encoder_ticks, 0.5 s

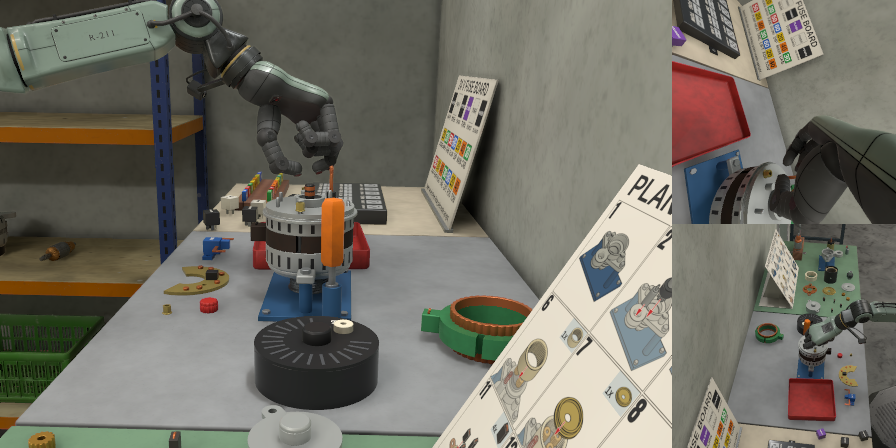R joints 7 5 99 -18 -60 -14, 623 -136 166, 6 -45 -89, 100 2 5, 7, tips 22 38 128, 24 75 130, 8 53 89, -13 49 80. Torso joints 817. Base. Camera 237 -950 323, 45 86 -25, 89 -46 2
2132,2101,3175,1847,1369,1888,7,22,38,128,24,75,130,8,53,89,-13,49,80,817,0,0,2048

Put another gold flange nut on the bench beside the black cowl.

2132,2097,3138,1839,1408,1903,6,22,38,128,24,75,130,8,52,89,-13,49,80,817,0,0,2048
